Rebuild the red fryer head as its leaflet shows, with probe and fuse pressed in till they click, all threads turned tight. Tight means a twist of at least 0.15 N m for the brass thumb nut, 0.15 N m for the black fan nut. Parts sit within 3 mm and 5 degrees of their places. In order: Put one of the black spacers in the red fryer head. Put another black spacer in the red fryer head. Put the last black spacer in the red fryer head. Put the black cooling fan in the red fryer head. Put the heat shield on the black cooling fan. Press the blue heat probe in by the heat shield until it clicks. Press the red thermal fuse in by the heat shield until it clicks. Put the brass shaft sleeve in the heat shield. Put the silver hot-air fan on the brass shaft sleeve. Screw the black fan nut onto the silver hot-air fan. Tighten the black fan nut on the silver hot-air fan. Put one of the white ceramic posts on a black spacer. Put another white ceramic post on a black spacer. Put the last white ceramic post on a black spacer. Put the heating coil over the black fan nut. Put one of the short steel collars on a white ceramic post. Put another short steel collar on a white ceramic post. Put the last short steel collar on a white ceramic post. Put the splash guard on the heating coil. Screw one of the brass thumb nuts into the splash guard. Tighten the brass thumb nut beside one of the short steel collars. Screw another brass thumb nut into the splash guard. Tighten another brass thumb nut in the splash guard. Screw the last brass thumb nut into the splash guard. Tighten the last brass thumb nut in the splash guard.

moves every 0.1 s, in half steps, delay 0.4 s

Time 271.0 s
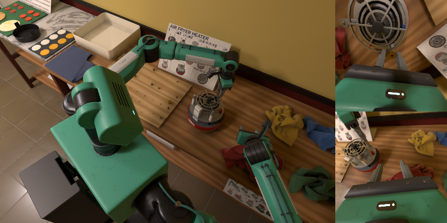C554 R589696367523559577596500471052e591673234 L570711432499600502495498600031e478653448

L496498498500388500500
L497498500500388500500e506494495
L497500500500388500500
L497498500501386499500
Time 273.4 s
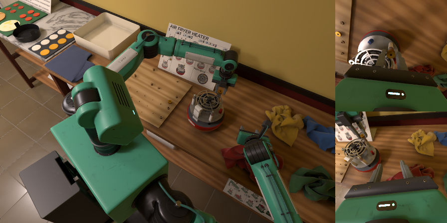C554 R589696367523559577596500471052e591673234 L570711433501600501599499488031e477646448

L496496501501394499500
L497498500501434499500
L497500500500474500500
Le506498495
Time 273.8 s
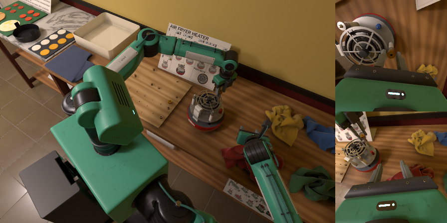C554 R589696367523559577596500471052e591673234 L570711433500600501577499564031e478643447

L497498500500500500469
hold
hold
L496498498
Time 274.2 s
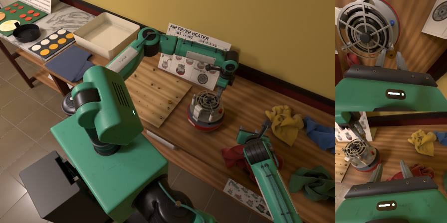C554 R589696367523559577596500471052e591673234 L570711433499600502544499590031e479643446

L496498498499508499500
L496498498500546500500
L496498498500588500500
L496498498500610500500e504514502
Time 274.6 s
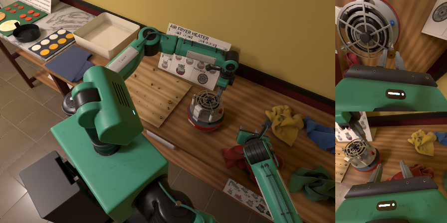C554 R589696367523559577596500471052e591673234 L570711433499600502545498589023e479642446

L496498498500614500500
L496498498500614500500
L497498500500612500500e501514501
L497498500500612500500
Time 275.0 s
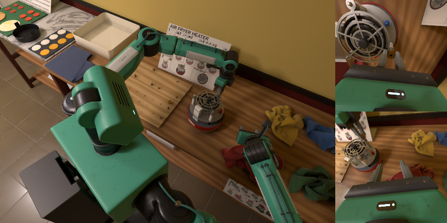C554 R589696367523559577596500471052e591673234 L570711433501600502577499563023e478644447

L497498500500612500500
L499498499500614500500e504512499
L499498499500614500500
L499498499500612500500
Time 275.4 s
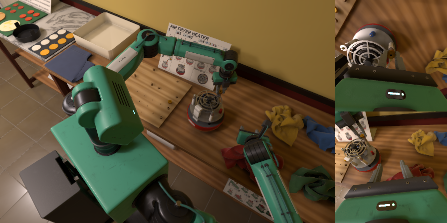C554 R589696367523559577596500471052e591673234 L570711433501600501599499486022e477646448

L497498497500612500500e506512498
L497498497500614500500
L497498497500614500500e512510495
L497498497500612500500
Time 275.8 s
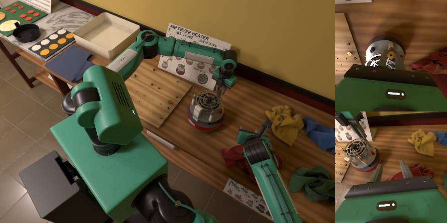C554 R589696367523559577596500471052e591673234 L570711433502600499557499418022e477649449

L497500497500612500500e509508495
L497500497500614500500
L497500497501614501500
L496500496501614501500e510508494
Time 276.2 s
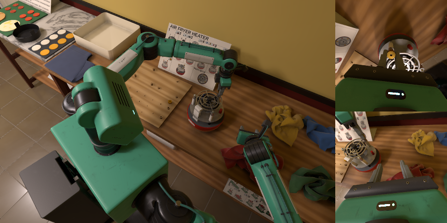C554 R589696367523559577596500471052e591673234 L570711433501600498479499402022e477651449

L496500496500614500500
L496500496500614500500
L496500496499612501500e506504495
L496500496499612501500
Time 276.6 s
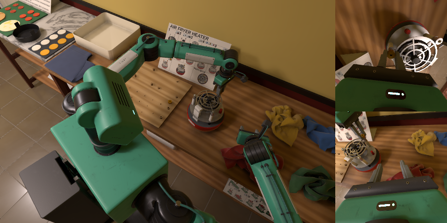C554 R589696367523559577596500471052e591673234 L570711433499600499414499449022e478652448

L496500496499614501500
L496500496500614503500e506508495
L495500497500612503500
L495500497500612503500e504502496
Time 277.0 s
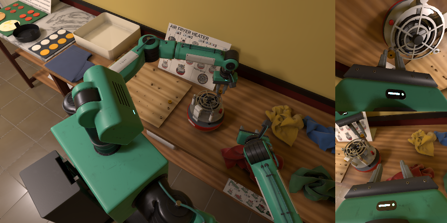C554 R589696367523559577596500471052e591673234 L570711433499600500404499528022e478653448

L495500497501606501500
L495500497501568501500
L495500497501526501500
hold
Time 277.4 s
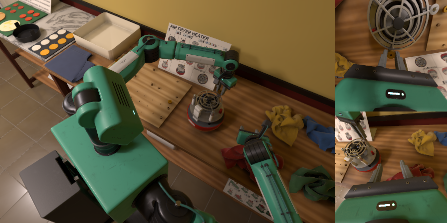C554 R589696367523559577596500471052e591674234 L570711433499600501455499589022e478654448

hold
L495500497500500503510
L495500497500500503509
hold
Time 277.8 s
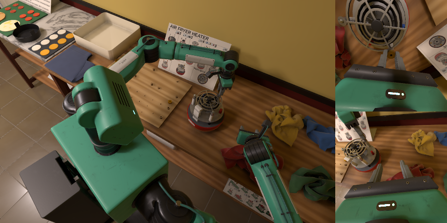C554 R589696367523559577596500471052e591674234 L570711433500600501494499600022e478654448

hold
L497498503501492499500
L496498501501456499500
L497498500500416500500e506498495
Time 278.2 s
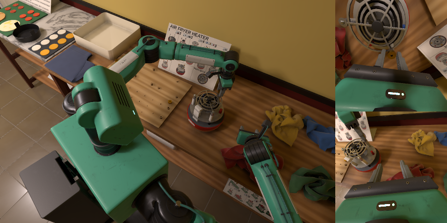C554 R589696367523559577596500471052e591674234 L570711432499600501494499600031e478654448

L497498500499398499500
L497496500499394499500
L496498498500394500500e504498496
L497498500500392500500
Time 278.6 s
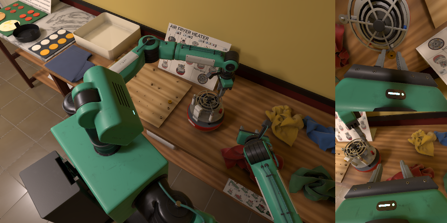C554 R589696367523559577596500471052e591674234 L570711433499600501474498596031e478654448

L497498500500392500500
L497498500500392500500e504494496
L497498500500394500500
L497496500501394499500
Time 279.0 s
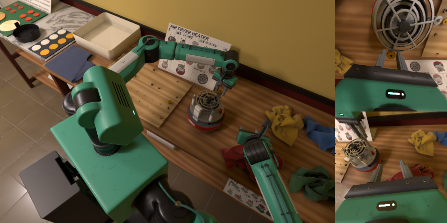C554 R589696367523559577596500471052e591673234 L570711432498600500414498551031e479653448

L497498500500392500500e503500497
L497498500500392500500
L497498500500394500500
L497498500499394499500e501492499
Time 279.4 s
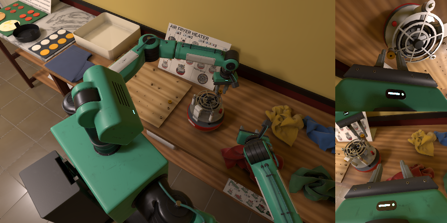C554 R589696367523559577596500471052e591673234 L570711432499600499403498475031e478652448

L497498500500392497500
L497496500501392499500
L496498501500394500500
L497496503500394500500e504494496
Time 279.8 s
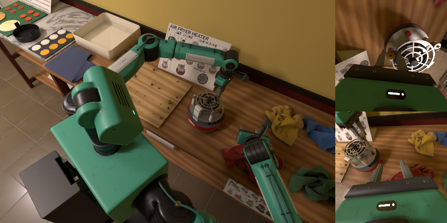C554 R589696367523559577596500471052e591673234 L570711432500600498449498414031e478651448

L497498500499394499500
L497496500499392499500e504490496
L496498501500392500500
L497498500500400500500
